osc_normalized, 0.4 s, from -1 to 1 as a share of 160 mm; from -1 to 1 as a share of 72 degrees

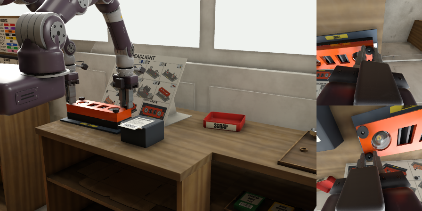R 523 -181 92, 0 0 -100, 20 98 0, 23. L 501 80 94, 2 0 -100, 46 89 1, 24. Base. Camera -673 -852 470, 88 39 -27, 40 -92 -1

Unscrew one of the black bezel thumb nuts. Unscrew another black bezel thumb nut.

[-0.001, 0.003, 0.001, 0.000, 0.000, 0.000, 0.99, 0.000, 0.000, 0.000, 0.000, 0.000, 0.000, 1.00, 0.000, 0.000, 0.000]
